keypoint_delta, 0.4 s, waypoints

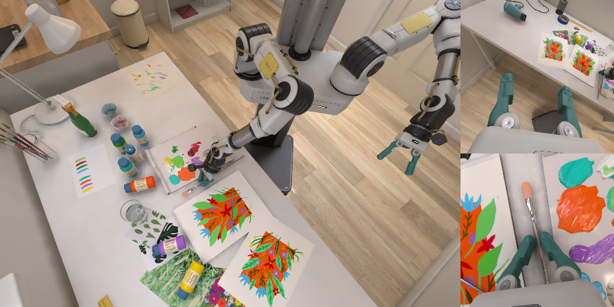R -77 892 337, -40 87 -30, -60 0 80, 7. L 524 613 296, -48 57 -67, -82 -1 57, 72. Camera 909, 4 89 46, 100 -4 0

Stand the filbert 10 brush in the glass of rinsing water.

R507500505502500496496500503 L500500500500500501499499500
